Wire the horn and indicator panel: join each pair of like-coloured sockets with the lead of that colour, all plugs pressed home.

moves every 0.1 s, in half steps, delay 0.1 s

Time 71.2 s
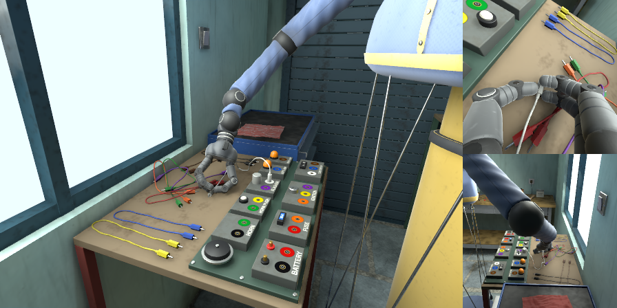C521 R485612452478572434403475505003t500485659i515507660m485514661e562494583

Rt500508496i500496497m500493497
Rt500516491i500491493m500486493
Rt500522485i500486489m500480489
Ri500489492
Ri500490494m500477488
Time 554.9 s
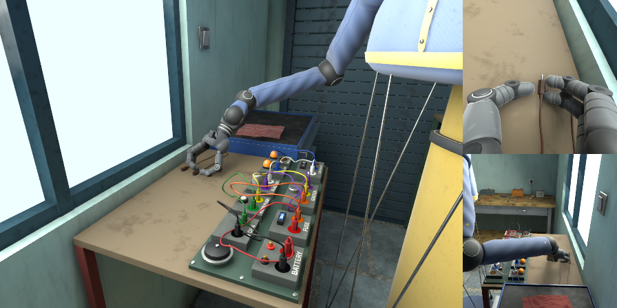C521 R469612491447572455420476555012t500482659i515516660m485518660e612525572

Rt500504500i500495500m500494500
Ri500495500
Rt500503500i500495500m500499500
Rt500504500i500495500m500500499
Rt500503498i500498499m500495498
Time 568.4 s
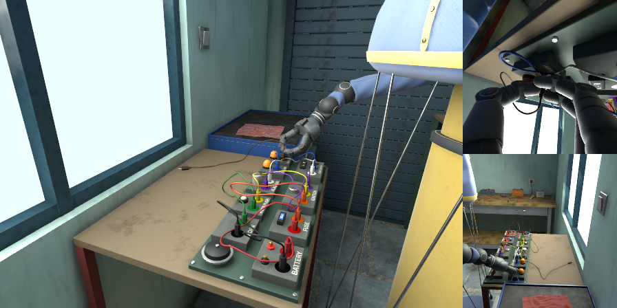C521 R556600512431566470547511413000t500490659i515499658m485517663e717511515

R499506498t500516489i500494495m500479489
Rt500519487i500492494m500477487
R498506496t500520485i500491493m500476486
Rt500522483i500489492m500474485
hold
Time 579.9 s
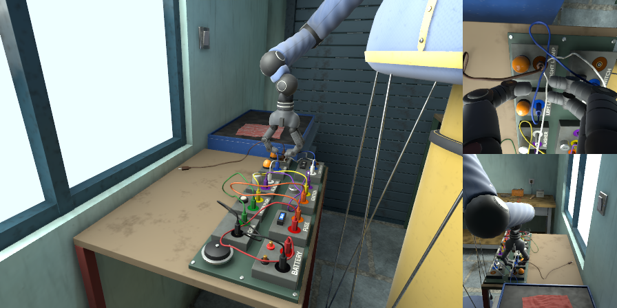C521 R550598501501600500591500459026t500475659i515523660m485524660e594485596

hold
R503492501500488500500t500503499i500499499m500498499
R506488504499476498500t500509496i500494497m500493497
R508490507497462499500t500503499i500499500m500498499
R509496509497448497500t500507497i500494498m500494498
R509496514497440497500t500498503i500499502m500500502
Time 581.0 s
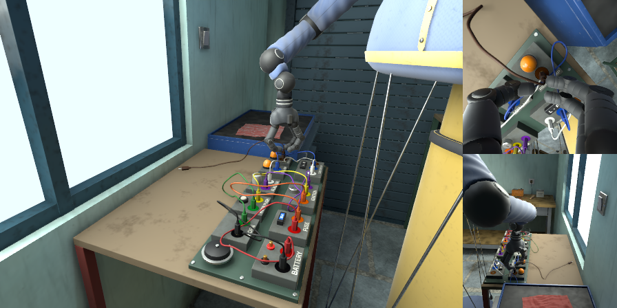C521 R553596507506600498591495542017t500480658i515520660m485519660e593474600

R505496511498440496500
R504498509498452496500
R504498505499472498500
hold
hold
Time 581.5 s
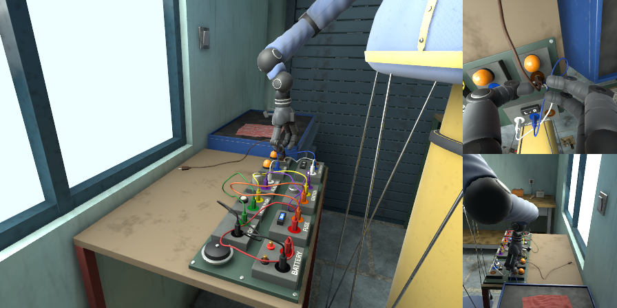C521 R554596510510600499565494576018t500479658i515520660m485520660e593473600

R504498498505504496500
R505498502509506491500
R503498503511508490500e475532485
R503496501511506490500e463520486
R503498501509504491500e464506493
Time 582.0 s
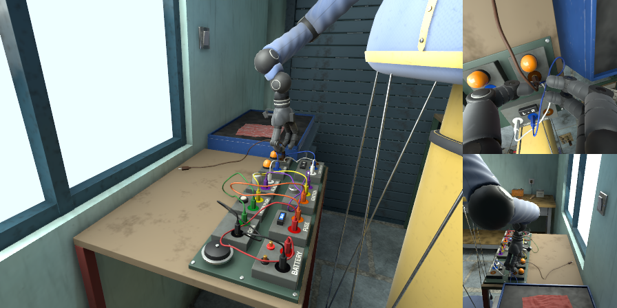C521 R554596511515599505568486572018t500479658i515520660m485520660e587480597

R504502500
R504504500e493488503
R504506500e494484505
R502508499e495488503
R501510497e495490503
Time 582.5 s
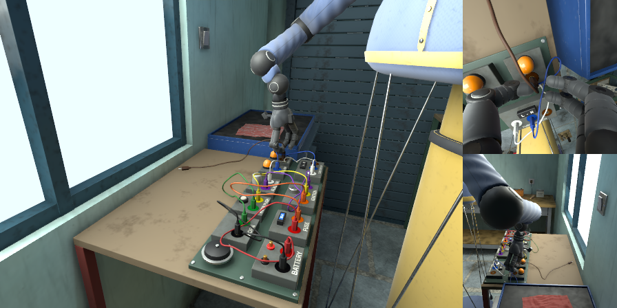C521 R555597511518598507568482571017t500480657i515520660m485520660e583479596

R502512499t500498503e495490503
R504512498e495492504
R504512498t500496506e497494503
R506512499t500494507e497492503
Rt500493508e498494501
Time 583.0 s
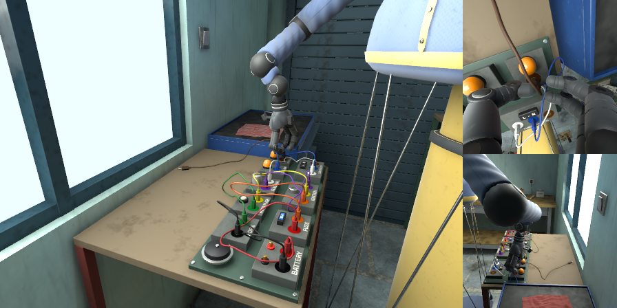C521 R554598511518598507568483571014t500483654i515520660m485520660e580477597

R507512501t500492509
Rt500491510
Rt500490510
Rt500489511
R506514499t500488512
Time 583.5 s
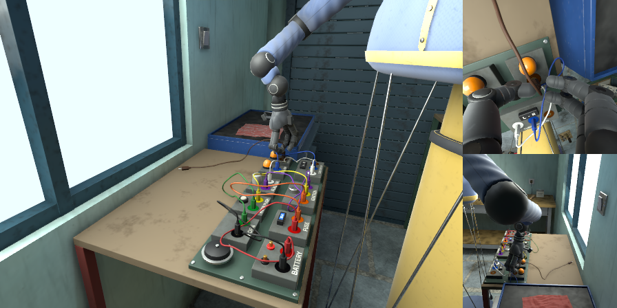C521 R554598511517598507568483571014t500483654i515520660m485520660e580477597

R506518499t500487512e495502498
R506520499t500487512e490500498
R506518499t500488510e493498499
Rt500487511
hold
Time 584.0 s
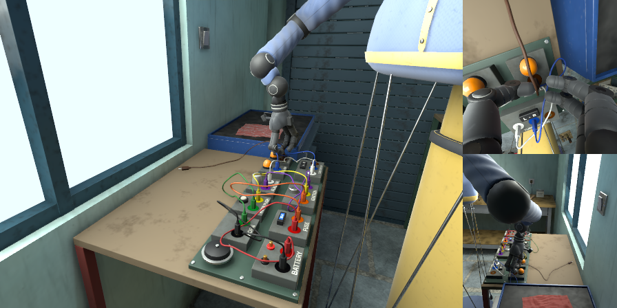C521 R554599511517598507568483571016t500481657i515520660m485520660e578475597

R507518501t500486511
hold
Rt500485511
R506510499
R503498497e490498498
R502496495e488496499
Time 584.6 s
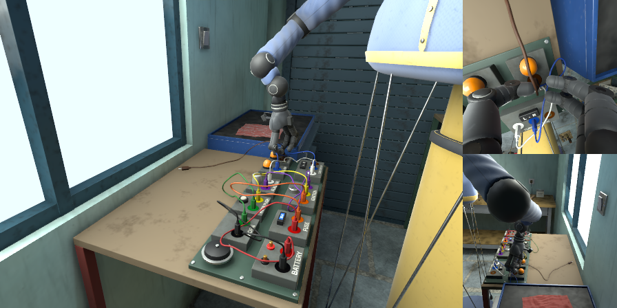C521 R554598511517598507568483571018t500479659i515520660m485520660e578474597

hold
Rt500504497
Rt500511492
Rt500511492
hold
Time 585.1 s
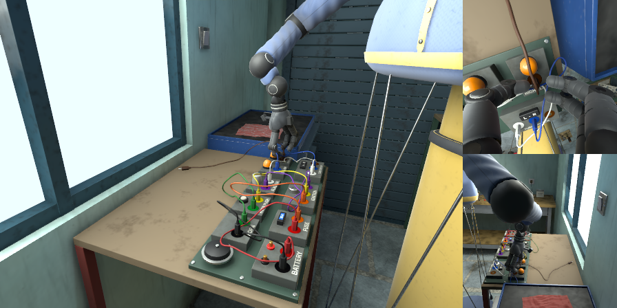C521 R554598510518598507568482571022t500475662i515520660m485520660e576475596

hold
R498488496t500501499
R495478494499500503500e493476503
R494468492e487466506
R495458494500500500500e485464507
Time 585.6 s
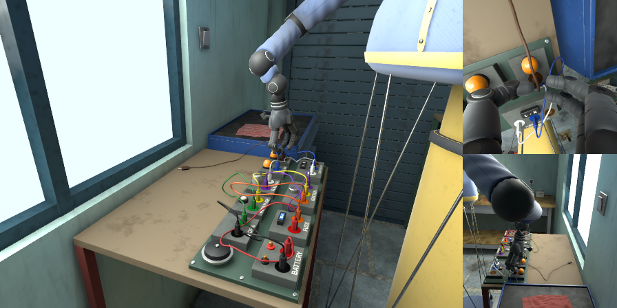C521 R553595510517598507568483571018t500479659i515520660m485520660e574472597

R497444495e489460510
R498432496e496458511
R497438499e503464512
R495454498e502474508
R493460499e498476505
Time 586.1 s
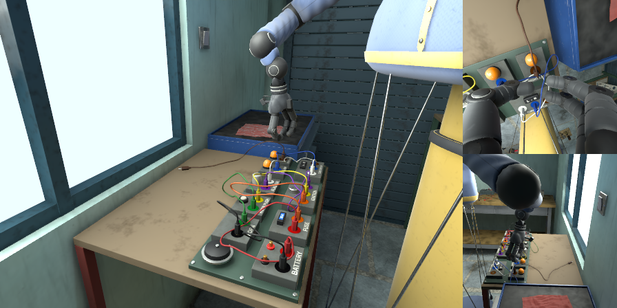C521 R551580509517598507568483572018t500479659i515520660m485520660e572464598

R488460499e494470505
R474470497501516502500e497468508
R460482494501538506500
R455492494502554508500
R458500495501564511500
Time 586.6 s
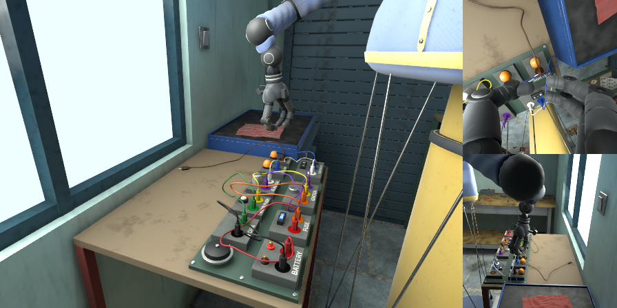C521 R543573509515599504581485557018t500479659i515520660m485520660e571458599

R462504493499568512500
R465506496498566510500
R465506496498566510500
R468506493497566508500
R468508493494568507500
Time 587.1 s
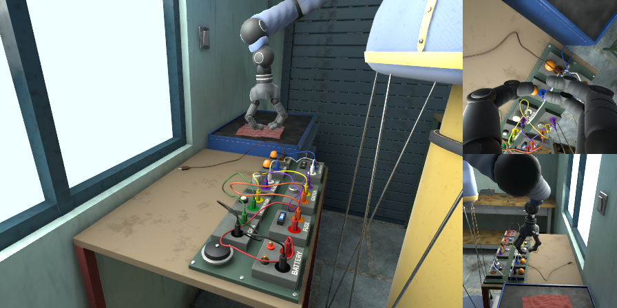C521 R532575508507600496600493497018t500479659i515520660m485520660e574455601

R466508494493572508500
R466508494493570508500
R468508493492566506500
R467508491491566504500
R466510489488570503500
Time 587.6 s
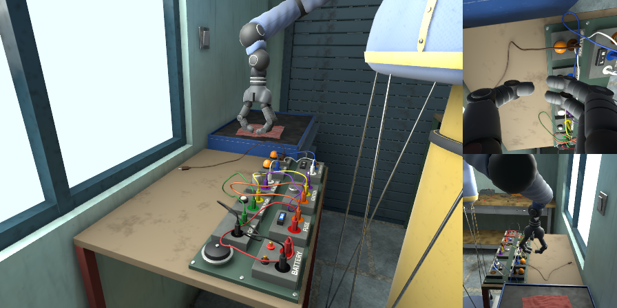C521 R523578506497599489580496441018t500479659i515520660m485520660e577453602

R467510491488570503500
R468510493488566503500
R467508491486564502500
R466510489484566503500
R465510490483568501500
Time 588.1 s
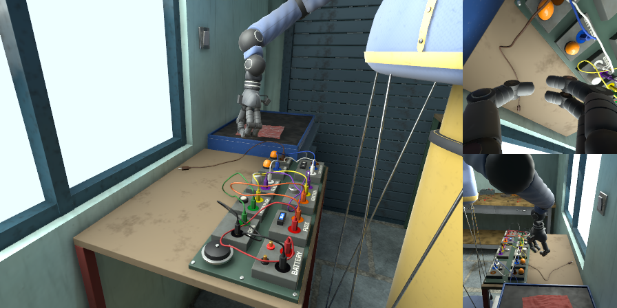C521 R512581504485597483521486403018t500479659i515520660m485520660e579454602

R463510491480568500500e503492503
R463512491480568500500
R463510491478566501500
R464512493478564501500
R463510491476564500500
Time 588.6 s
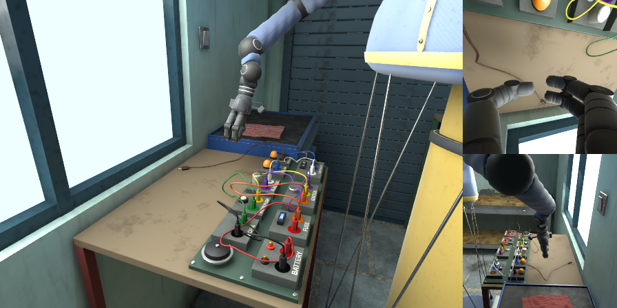C521 R500585502473594479459469414018t500479659i515520660m485520660e579455602

R463512491473564499500
R461512492473562499500
R459512493473562499500
R460512494471562500500
R458514495470560501500
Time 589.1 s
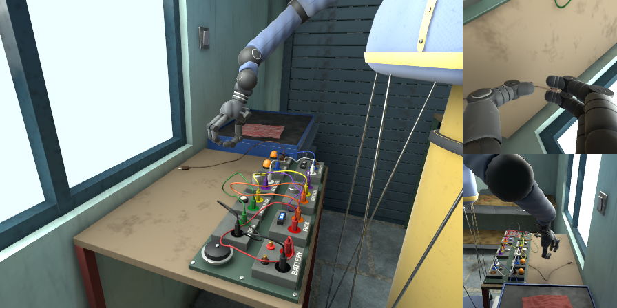C521 R488589500461589476419454463018t500479659i515520660m485520660e579460601

R460514494469558499500
R458514495467558500500
R458516495465558501500
R456518496462558500500
R454520497462556500500
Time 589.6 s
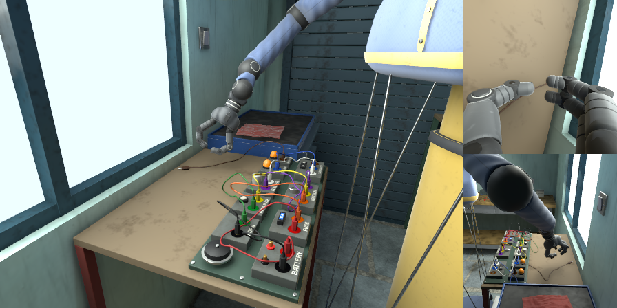C521 R476594500448581475415454527018t500479659i515520660m485520660e578469599

R452522500462554500500e496538486
R451528499461550501500e492542484
R449536499468542502500
R451546499477530502500
R466536498487516501500
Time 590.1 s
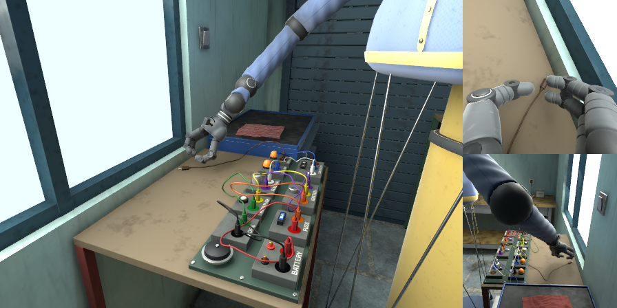C521 R461603500437573475439473575018t500479659i515520660m485520660e576482594

R487518500
R497504499
R502500499501500502500
hold
R501498497
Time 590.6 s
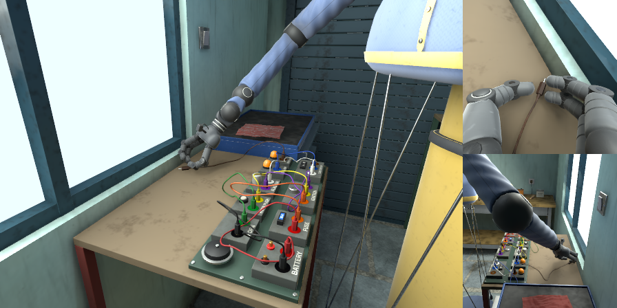C521 R457607500435572475443476579018t500479659i515520660m485520660e575485592

R501498497
hold
hold
R499502498500498500500
R497508499498496501500
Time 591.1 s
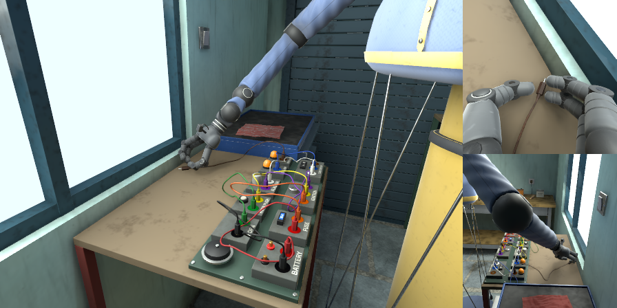C521 R457608500435572475443476579018t500479659i515520660m485520660e575485592

R496512500
R497512499
R498512501
R498510501
hold
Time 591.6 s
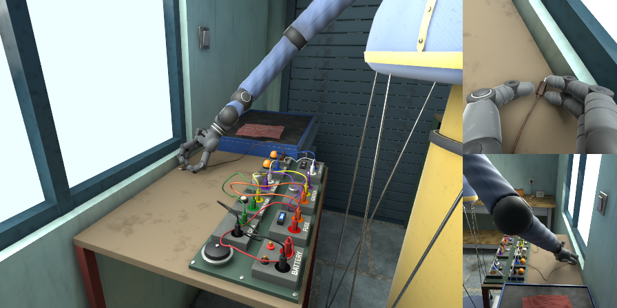C521 R456612501435572474442476578018t500479659i515520660m485520660e575488591

hold
Rt500504500i500496500m500496500
Ri500495500m500495500
Rt500504500i500495500
Rt500504500i500495500m500495500
Ri500495500m500495500
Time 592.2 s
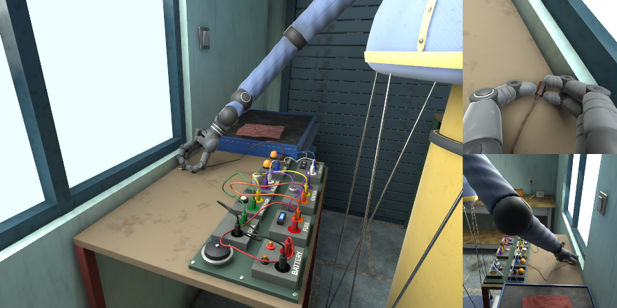C521 R455612501435572474442476578010t500483658i515515660m485517660e575488591

Rt500503500i500495500m500495500
Rt500503500i500495500m500495500
Rt500499500i500499500m500499500
Rt500506495i500495496m500493496
Rt500515489i500488492m500485492
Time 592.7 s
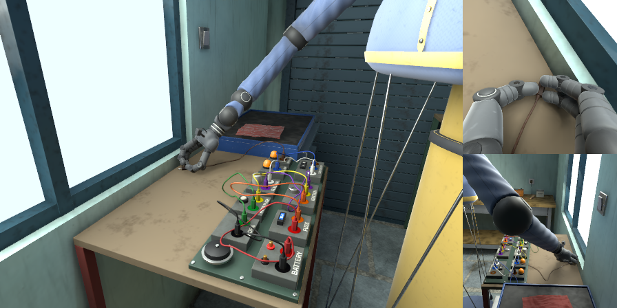C521 R455612501435572474442476578003t500486659i515509660m485515661e575488591

Rt500521486i500484490m500480489
hold
Ri500492496m500477488
Ri500492495m500476487
Rt500519487i500491495
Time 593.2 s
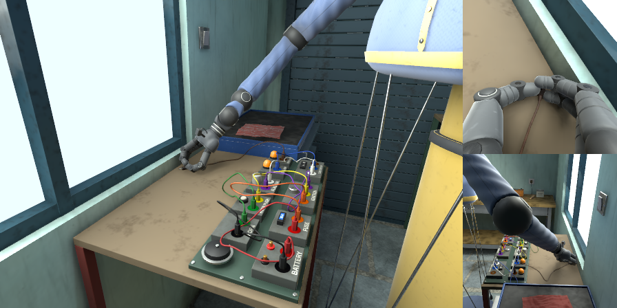C521 R456612501435572474442476578000t500489657i515500655m485517661e575488591

R502498499
R502484499
R506464499t500519487m500475486
R519432498503498501500t500517489i500493495m500476487
R536410497505494502500t500514492i500496497m500479489
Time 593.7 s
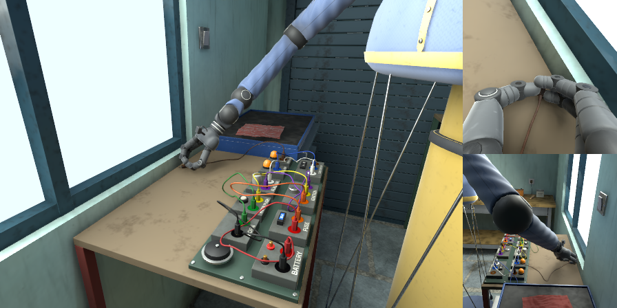C521 R457607501435572474442476578000t500490658i515500656m485517662e576483593

R557404495511484506500t500510494i500498499m500482490
R577410495518472511500t500512493i500497498m500481490
R588426495525464517500t500514491i500495496m500479488
R593440497531458519500t500516489i500493495m500478487
R595454496535456519500t500518487i500492494m500476485
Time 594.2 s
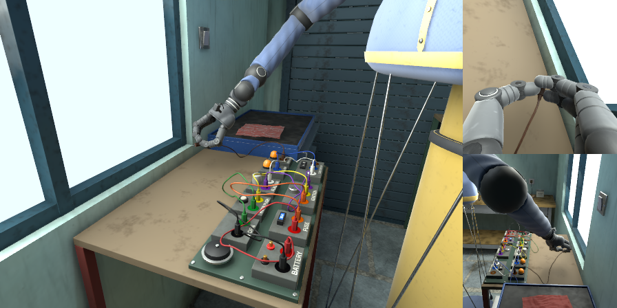C521 R473585500435570472431460561000t500489659i515500657m485517662e584464601

R595462496536456521500t500520486i500490493m500474484
R597470495539454522500
R595476496540454524500
R595482496541456523500i500490493
R595486496543456522500
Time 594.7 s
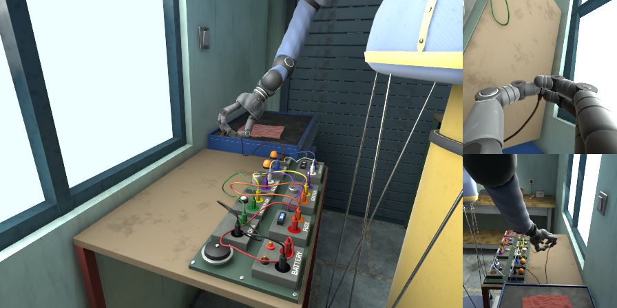C521 R501575499434568469428431504000t500490659i515500657m485517662e592445606

R593490497545456521500
R594492498546458523500t500520486m500473483
R592496499545458521500
R590500498547460520500
R587502497549460519500
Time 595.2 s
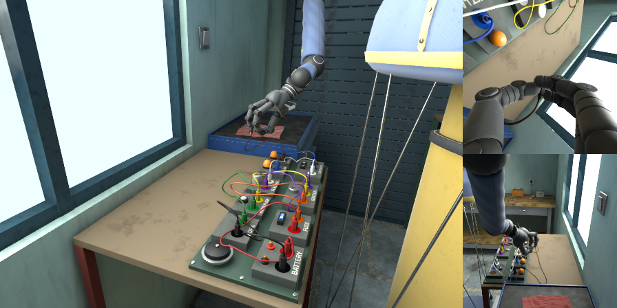C521 R524572500433568470449429452000t500490659i515499657m485517662e595441607

R588504499548460518500
R587506497548462518500
R587508497550462517500
R587512497551462514500
R585516498551462514500e521554493
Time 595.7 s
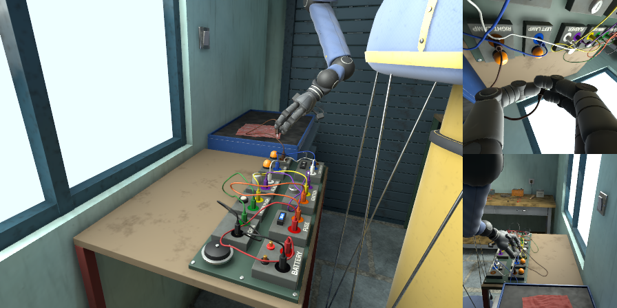C521 R551574500432570477490460409000t500490659i515499657m485517662e600451606

R587522497552464513500
R587526497553464511500
R591538497550464508500
R589548496545468508500
R573560495534478506500
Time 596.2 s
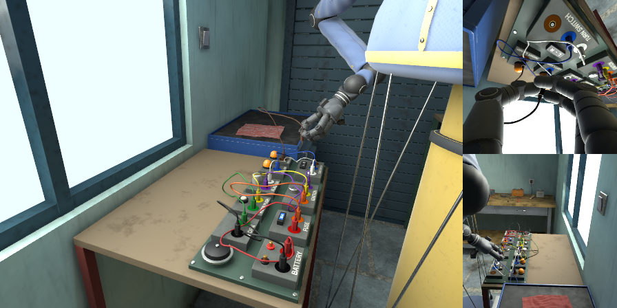C521 R575583500432572486526506404000t500490659i515499657m485517662e611472602

R555568494519490502500m500472482
R530550497509496500500
R510524498
R501508497t500519487e505496502
R498504496t500516490i500493495m500475484e508492503
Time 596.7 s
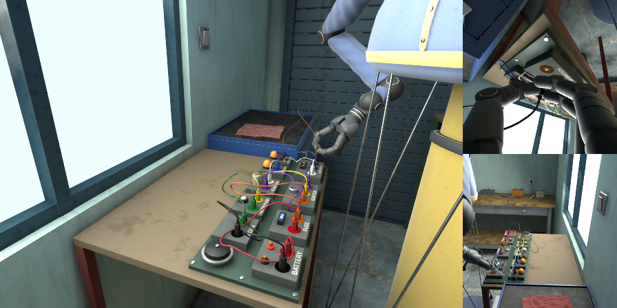C521 R585595500431572490534519408000t500490659i515499657m485517662e617482598

Rt500513493i500495497m500478487e503490503
Rt500509495i500498498m500480488
Rt500509495i500499498m500481489
hold
hold
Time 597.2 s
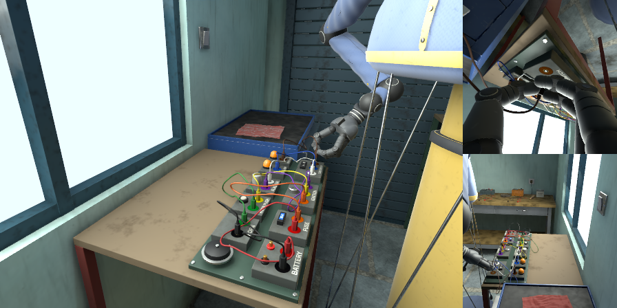C521 R585596500431572490534519408000t500489660i515500658m485516662e618482598

hold
hold
hold
R499498498
hold
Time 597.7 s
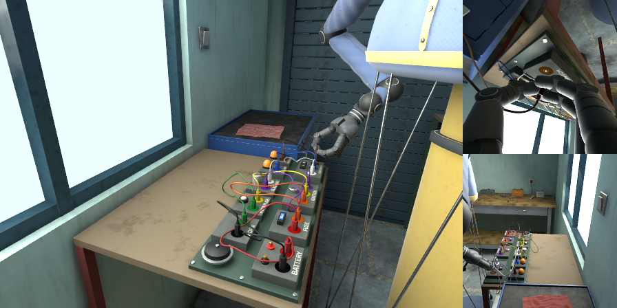C521 R585596500431572490534519408000t500489660i515501657m485516662e618482598

hold
hold
hold
hold
hold
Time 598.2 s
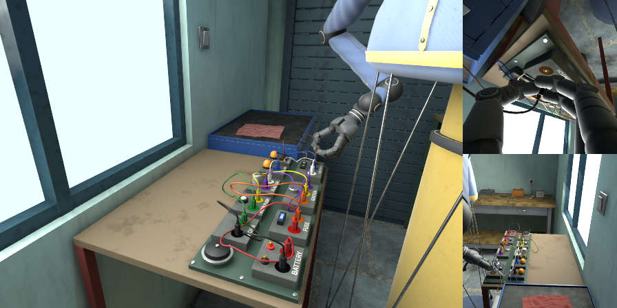C521 R585596500431572490534519408000t500489660i515501657m485516662e618482598

hold
hold
hold
hold
hold
